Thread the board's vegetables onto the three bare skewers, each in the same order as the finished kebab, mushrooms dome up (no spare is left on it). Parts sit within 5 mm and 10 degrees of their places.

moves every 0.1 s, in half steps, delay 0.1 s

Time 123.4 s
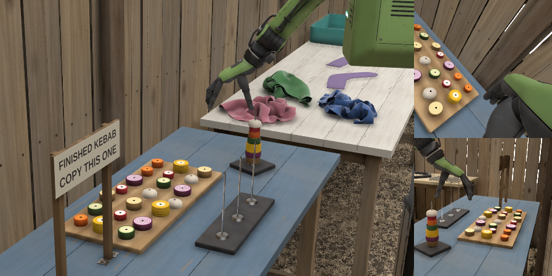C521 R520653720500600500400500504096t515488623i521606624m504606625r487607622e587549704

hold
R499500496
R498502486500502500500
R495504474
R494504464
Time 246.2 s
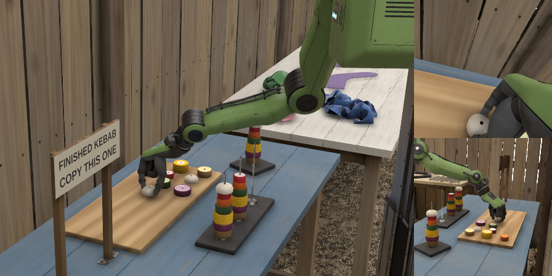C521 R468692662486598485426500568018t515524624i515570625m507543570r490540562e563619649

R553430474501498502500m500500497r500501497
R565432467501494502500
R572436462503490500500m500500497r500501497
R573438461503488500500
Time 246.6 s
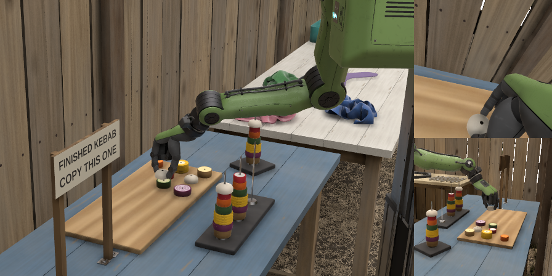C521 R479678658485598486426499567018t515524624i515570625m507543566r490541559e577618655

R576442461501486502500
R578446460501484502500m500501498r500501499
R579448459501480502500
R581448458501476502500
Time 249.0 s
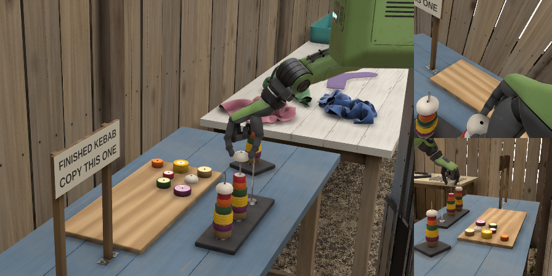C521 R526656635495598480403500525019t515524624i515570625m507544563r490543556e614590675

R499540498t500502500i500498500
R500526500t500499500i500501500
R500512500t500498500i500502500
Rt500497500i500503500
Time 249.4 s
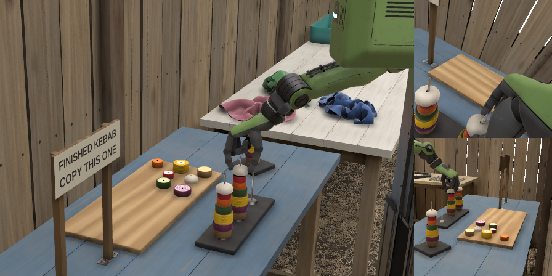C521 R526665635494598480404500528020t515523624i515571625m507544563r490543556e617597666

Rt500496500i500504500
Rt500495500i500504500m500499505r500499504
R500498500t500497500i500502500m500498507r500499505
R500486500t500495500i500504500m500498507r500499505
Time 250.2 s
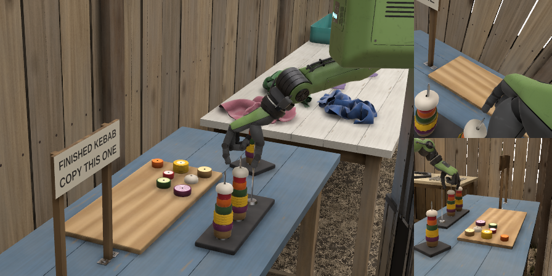C521 R525659635494598480404500527032t515514624i515579625m506543572r490541564e615592672

R462446496502516503500
R445462493504524505500
R431474491504528505500
R423482490504524502500
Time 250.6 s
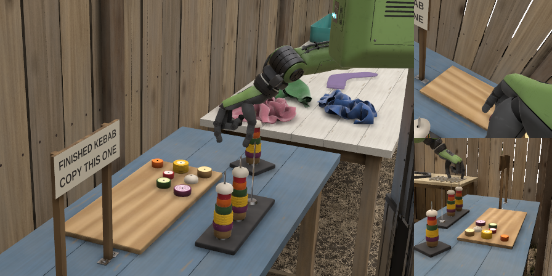C521 R518647634491598482407498536033t515514624i515579625m506543574r490540566e608595674

R424486491503518500500
R442490496502510499500
R463494497
R483496500500502500500
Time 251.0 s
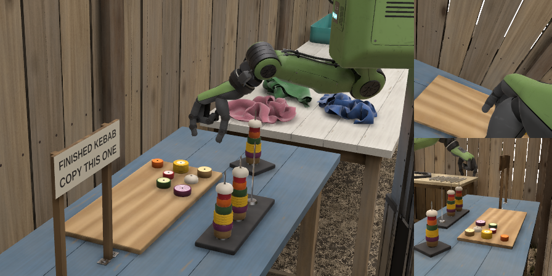C521 R503643632488598485413497549033t515514624i515579625m506543574r490540566e597613658

hold
hold
hold
hold
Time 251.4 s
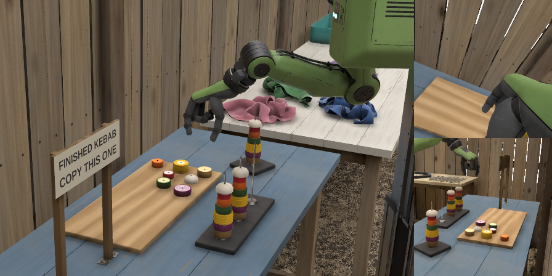C521 R501643632488598485413497549033t515514624i515579625m506543574r490540566e595615656

hold
B501500497
B504500486
B509500469
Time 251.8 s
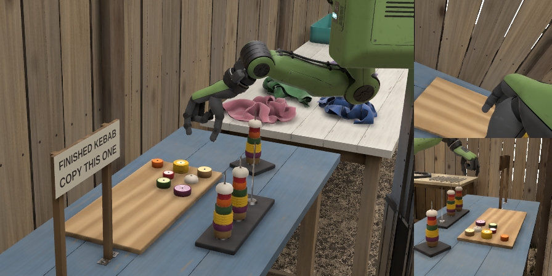C521 R501643632488598485413497550033t515514624i515579625m506543574r490540566e595614656

B514499454
R500502503 B517499443
B519499437
B520499435
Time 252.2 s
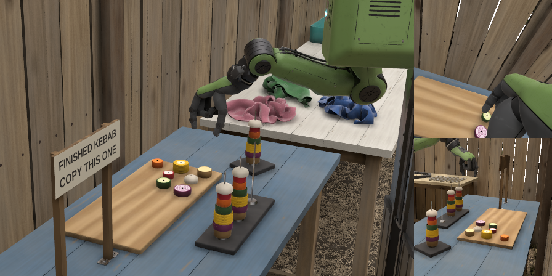C521 R504643644486598487420497561033t515514624i515579625m506543574r490540566e600614656

B520499436
B517499443
B513499454
B509500469
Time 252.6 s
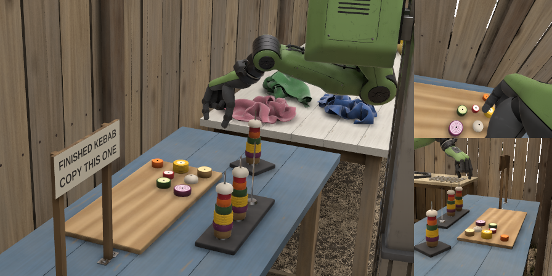C521 R510643661484598490433497575033t515514624i515579625m506543574r490540566e607614654

R501498498 B504500485
R499498497
hold
hold
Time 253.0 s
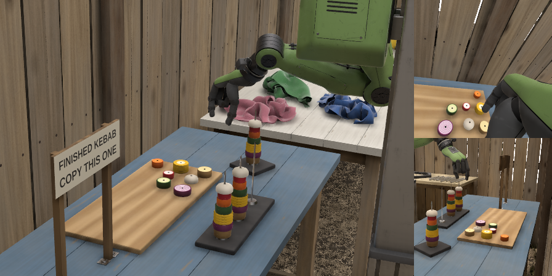C521 R512643666483598490438497578033t515514624i515579625m506543574r490540566e609614653

hold
hold
R498502503497508498500t500501500i500499500
R496508510495514497500
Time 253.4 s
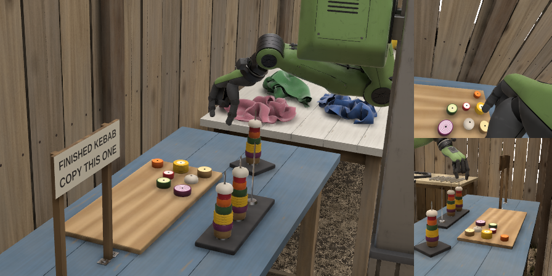C521 R513643666483598491438497578033t515514624i515579625m506543574r490540566e609614653

R492526528497514498500
R488548549501512498500
R483564565500512500500
R482572571499514502500
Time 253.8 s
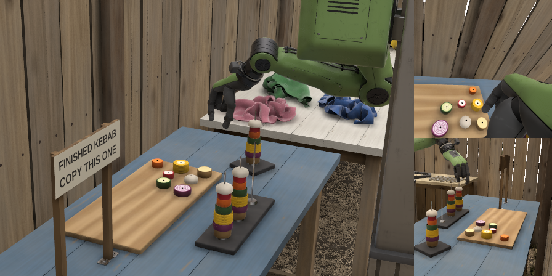C521 R511649671484598490446500584032t515515624i515579625m506543574r490540566e606615655

R483576574499514502500
R481576573502512501500
R482578571501510503500
R483580565499508502500
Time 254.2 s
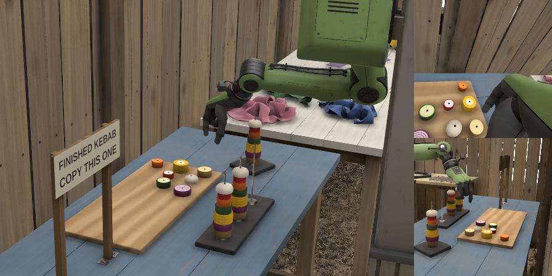C521 R507665687482598491454500589031t515515624i515579625m506543574r490540566e601615658

R487574555500506500500
R490564543
R494546525
R499528509500498500500
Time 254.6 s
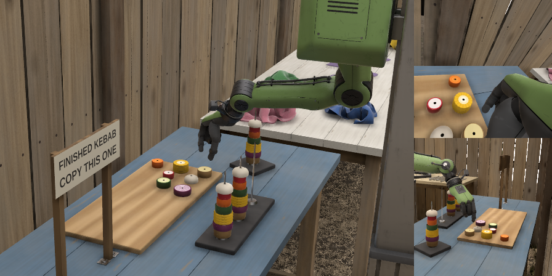C521 R504682698482598491458500591031t515515624i515579625m506543574r490540566e592618658

R502512504
hold
hold
R500500500
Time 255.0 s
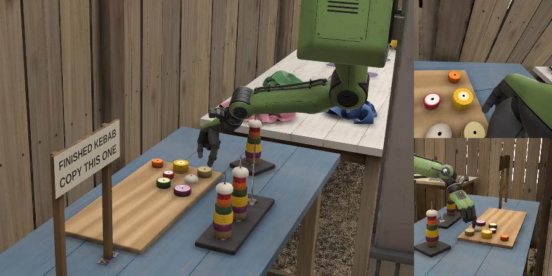C521 R504686699482598491457500590031t515515624i515579625m506543574r490540566e591618657

R500502500
R500512500500498500500
R500526500499496502500
R501536498499494502500
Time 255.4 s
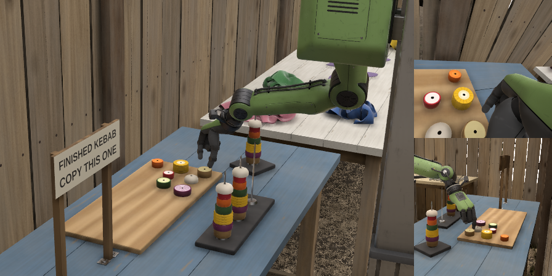C521 R504688700482598491456500590031t515515624i515579625m506543574r490540566e590618657

R499538497500494500500t500504500i500496500
R500528500t500505500i500495500
R500516500500498500500i500495500
R500508500t500504500i500495500
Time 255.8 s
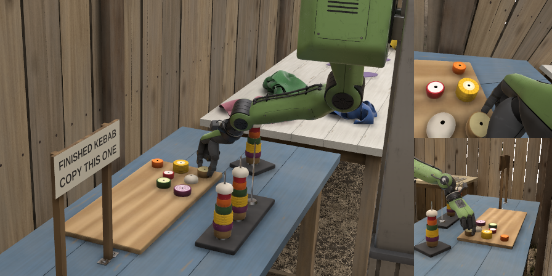C521 R504695699482598490453500588026t515518624i515575626m506543574r490540566e588620655

Rt500504500i500495500
Rt500499500i500499500
Rt500504499i500495499
R500498500t501508498i501491498m501500497r500500497
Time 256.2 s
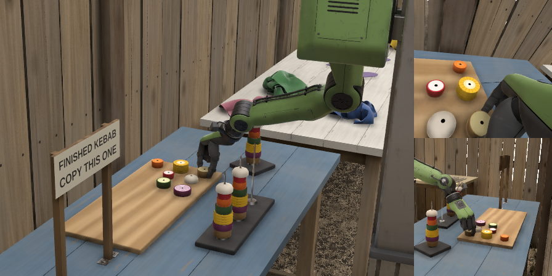C521 R504695699482598490453500588024t515519625i515573626m506543574r490540566e587620655

R500486500500502500500
R501468498500504500500t501509499i501491499m500500497r500500497
R508440491m500500497r500500497
R517420480503502499500m500500497
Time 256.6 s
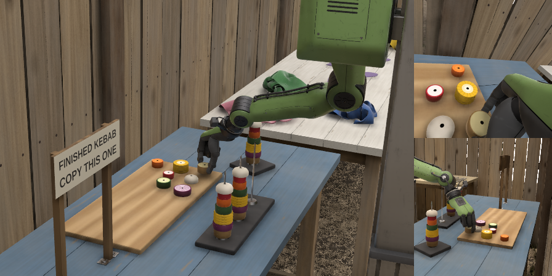C521 R504691699481598490455500589022t515520624i515572625m506543571r490541562e589619656

R527412465m500500497r500500497
R534416453502496501500
R542422444502490501500m500500497r500501497
R545428438502486501500
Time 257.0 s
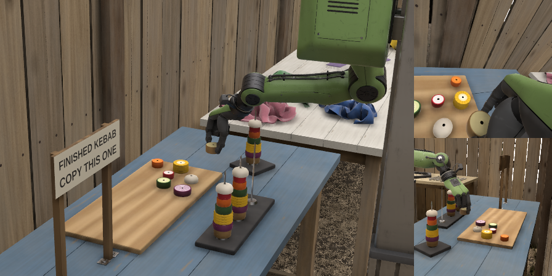C521 R510672691481598492453498588022t515521624i515572626m506543567r490541559e602615659

R548434433502480501500m500500497r500501498
R550440430502476501500
R553444429500472500500m500501498r500501499
R554450428497470501500
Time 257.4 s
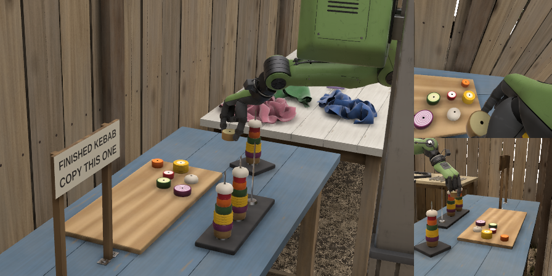C521 R521657678482598491440496580022t515521624i515572626m506543564r490542557e617605663

R553460429496472500500
R550470434495474497500
R540482447496476495500
R531496461498478496500
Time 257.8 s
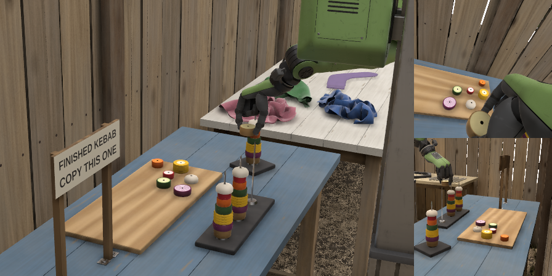C521 R532649663485598485425499566023t515521624i515572626m506544563r490543556e628590670

R521510478
R510518492498496499500
R504512498
R501504498
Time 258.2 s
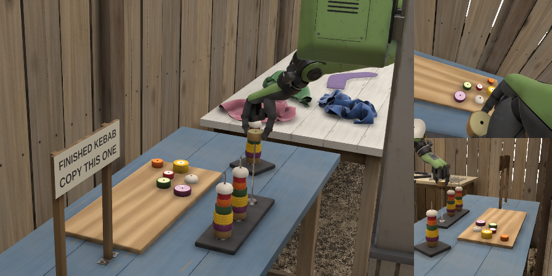C521 R535651659487598483420500560023t515521624i515572626m506544563r490543556e632587668

hold
hold
R500502500
R500506500
R500510500500502500500
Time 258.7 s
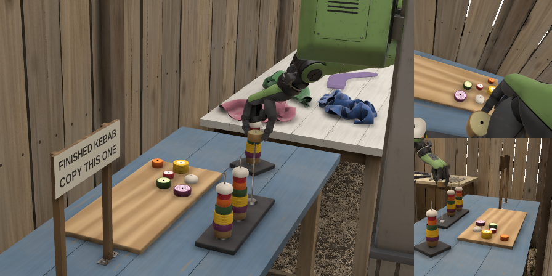C521 R535652659488598483420500560023t515521624i515572626m506544563r490543556e632588668

R500512500
R498516499500502500500
R497524501500502500500
R499544502495506504500
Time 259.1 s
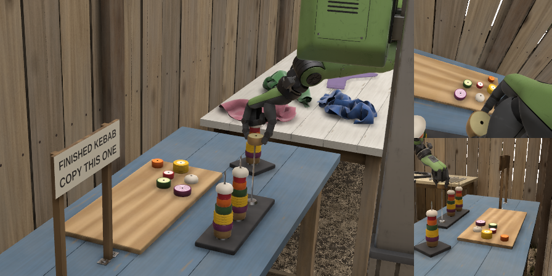C521 R535654659487598484421500561023t515521624i515572626m506544563r490543556e633591664

R502564501491510506500
R503582502486514510500
R503592502484518514500
R502598501489514510500
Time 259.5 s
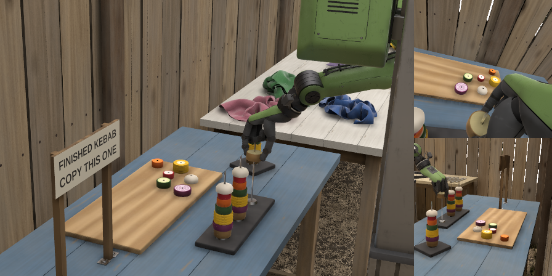C521 R536668659481596479426500567023t515521624i515572626m506544563r490543556e633597653

R500596500498510503500
R497582501500506500500
R499564502500504500500t500506499i500493498
R499542502t500502500i500498500
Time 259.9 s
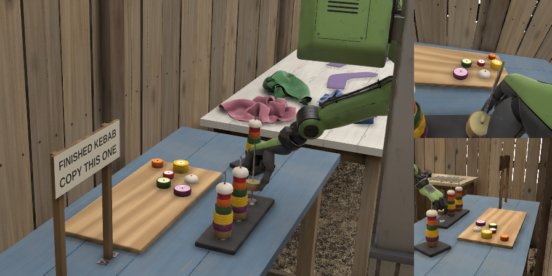C521 R536688659475594476431500573023t515521624i515572626m506544563r490543556e628607640

R500524500t500499500i500501500
R500510500t500498500i500502500
Rt500497500i500503500
Rt500496500i500504500
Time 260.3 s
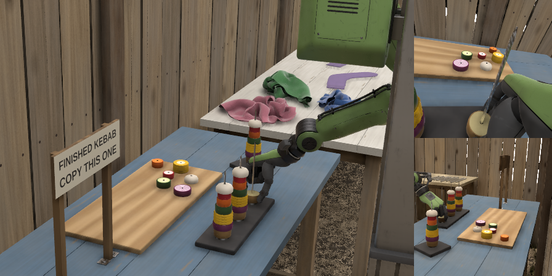C521 R536694659475594477432500573025t515519624i515574626m506544563r490543556e625610638

Ri500505500m500499505r500499504
Rm500500506r500498506
R500494500t500496500i500504500m500500506r500498507
R500482500m500500506r500499505
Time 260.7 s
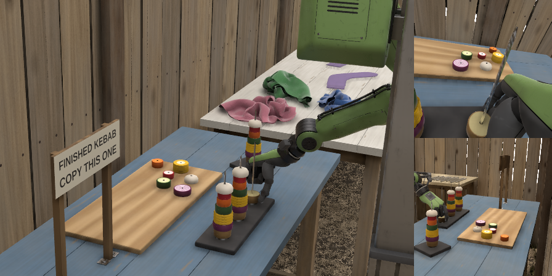C521 R535694659475594477432500573031t515515624i515579626m506544567r490541560e625610638

R500464500m500500505r500500503
R500438500500496500500r500500502
R500416500501494498500m500500502
R501404498502492497500
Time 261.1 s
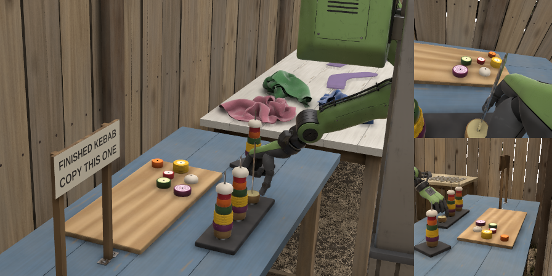C521 R535686659475594477431500573035t515512624i515581626m506544573r490540565e629606641

R498400499507488493500
R495402497514482490500
R493406496516484486500
R487412499510494492500
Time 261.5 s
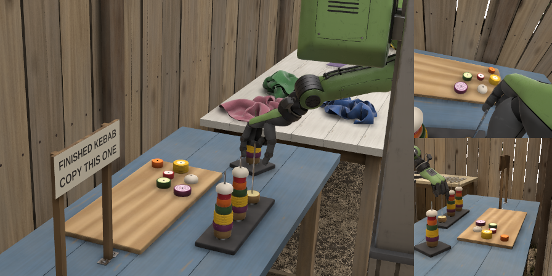C521 R535665659482596480425500566036t515512624i515581626m506544574r490540566e633596655

R476424504506506499500
R460454508503516502500
R442486511503520502500
R422518513503516499500
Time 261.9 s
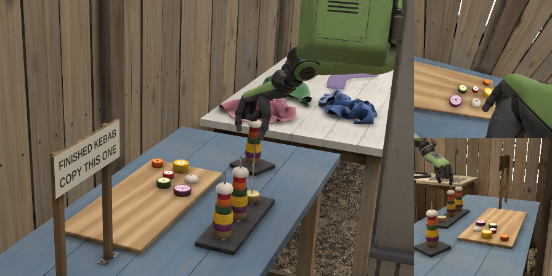C521 R530649660485598486427499568036t515512624i515581626m506544574r490540566e629596662

R412540514501510498500
R412554516
R420562519498500499500
R426566520
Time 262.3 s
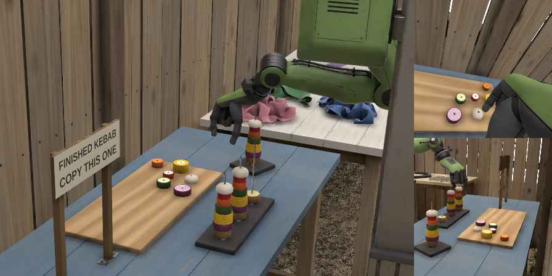C521 R512657663484598488432499574036t515512624i515581626m506544574r490540566e611616646

R430570518499498502500
R435574514499496502500
R442574514500496500500
R455568512500496500500
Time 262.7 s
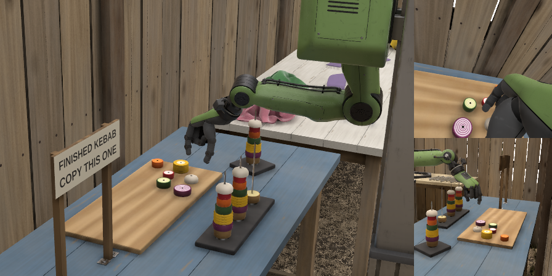C521 R497672666485598486431500572036t515512624i515581626m506544574r490540566e594623640

R469558509
R485540505
R496524502500498500500
hold
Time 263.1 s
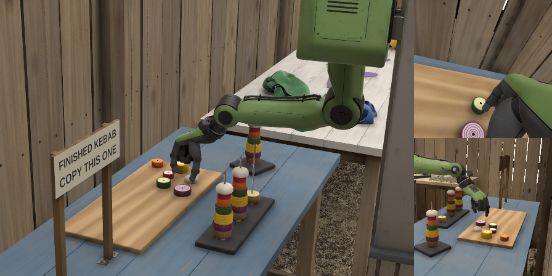C521 R489685668486598485430500571036t515512624i515581626m506544574r490540566e584625638

hold
hold
hold
R502514501
